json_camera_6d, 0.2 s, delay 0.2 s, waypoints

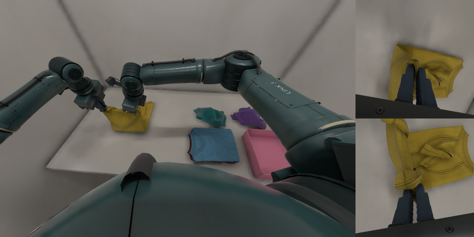R -197 -38 531, -30 42 86, 12 -88 47, 7. L -339 -49 540, -4 46 89, 9 -88 46, 6. Base. Head -14 50. Camera 1322, 0 -64 -77
{"right": {"position": [-0.197, -0.038, 0.531], "rotation": [-0.945, -0.248, -0.214, 0.124, -0.875, 0.467], "gripper": 0.007}, "left": {"position": [-0.339, -0.049, 0.540], "rotation": [-0.995, -0.095, 0.004, 0.086, -0.883, 0.461], "gripper": 0.006}, "base": [0.000, 0.000, 0.000], "head": [-0.245, 0.873]}

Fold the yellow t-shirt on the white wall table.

{"right": {"position": [-0.197, -0.054, 0.558], "rotation": [-0.945, -0.247, -0.213, 0.124, -0.875, 0.467], "gripper": 0.008}, "left": {"position": [-0.339, -0.061, 0.563], "rotation": [-0.995, -0.097, 0.003, 0.087, -0.882, 0.464], "gripper": 0.007}, "base": [0.000, 0.000, 0.000], "head": [-0.245, 0.873]}
